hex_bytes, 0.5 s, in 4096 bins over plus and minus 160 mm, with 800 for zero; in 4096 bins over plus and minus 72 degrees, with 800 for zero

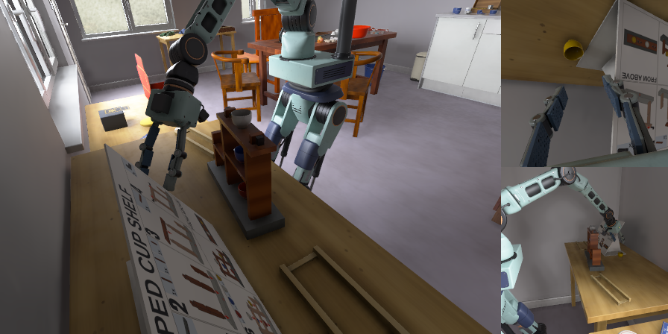R -214 315 469, -26 75 -60, 92 0 -40, 61. Base. Camera 459, -3 54 84, 100 5 0

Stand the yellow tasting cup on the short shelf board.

96179B9C48147EC80F8EA800800800
